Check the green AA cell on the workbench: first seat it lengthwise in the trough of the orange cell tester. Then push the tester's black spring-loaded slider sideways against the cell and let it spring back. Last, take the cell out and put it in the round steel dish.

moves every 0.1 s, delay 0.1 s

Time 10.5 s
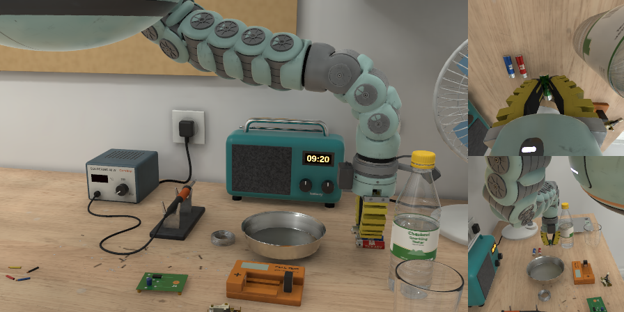C515 R556580434501600508490508401010e519515443

R480501494501501500500e474508466
R480501495502501500500e477505473
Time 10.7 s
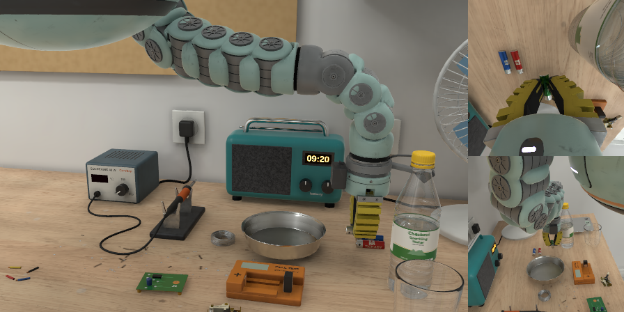C515 R552580433502600508490508401010e513516436

R482500494502501500500e480503477
R481500493502502500500e480503480
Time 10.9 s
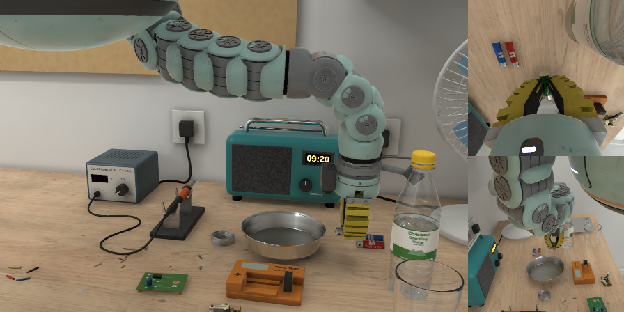C515 R548580431502600509489509401010e508517430

R474499489502502500500e472504475
R464499483503503500500e463504473
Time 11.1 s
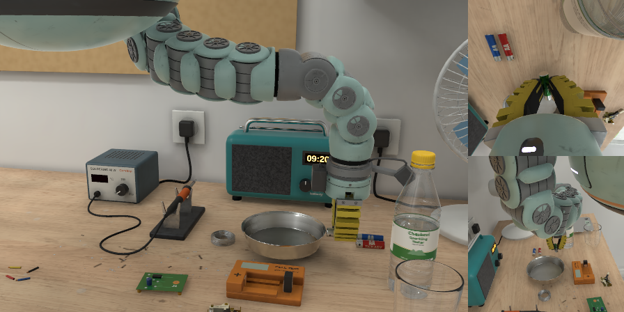C515 R544580430502599510488510401010e504518426

R459498478503503500500e457504473
R458498475503503500500e456506478
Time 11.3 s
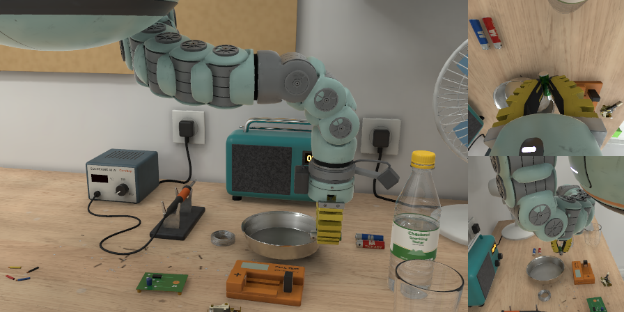C515 R536579426502599511486512402010e496518420

R459498472504504500500e457507482
R462498469504504499500e460509487
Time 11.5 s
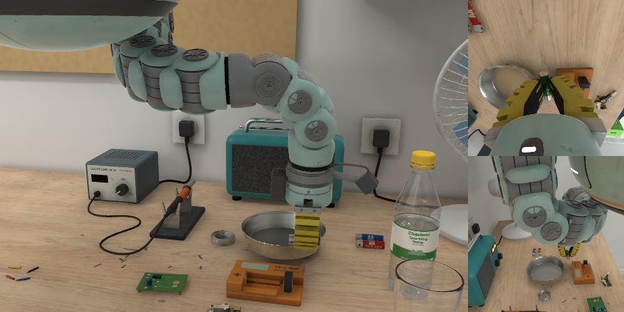C515 R526579420502599513484513402010e487520415

R466499469503503499500e465509491
R471499473502503499500e473506494
